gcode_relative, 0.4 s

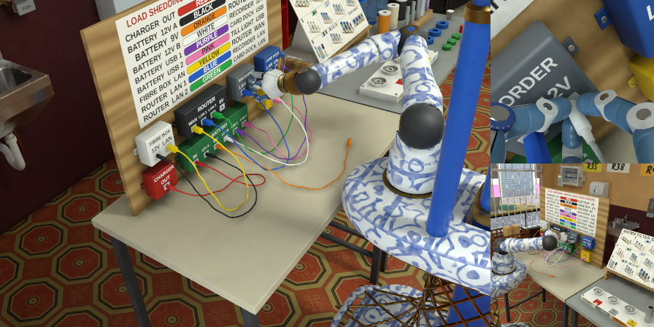R 635 -78 185, 91 -18 -37, -41 -36 -84, 9, tips 0 -10 143, 12 6 145, -12 7 145. Base. Camera -273 1089 975, 52 -61 -60, -80 -60 -8

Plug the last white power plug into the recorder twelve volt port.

G91 G1 X0.5 Y0.3 Z-0.4 A0.0 B0.0 C0.0 S31.9
M100 (thumb) 0.0 -9.0 1.8
M100 (index) 1.6 0.8 -0.2
M100 (middle) -4.7 3.0 0.8
